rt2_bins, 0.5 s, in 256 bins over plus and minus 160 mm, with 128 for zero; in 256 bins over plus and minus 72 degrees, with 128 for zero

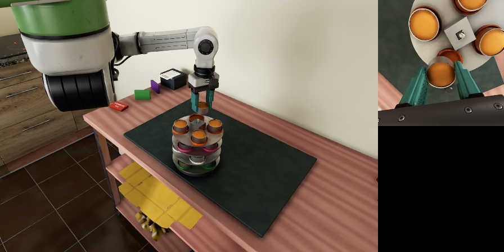R 737 31 226, 0 0 -100, -95 32 0, 46. Base. Camera 165 -450 684, 58 55 -59, 70 -71 2

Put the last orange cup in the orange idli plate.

0 120 133 118 128 128 129 146 128 128 128
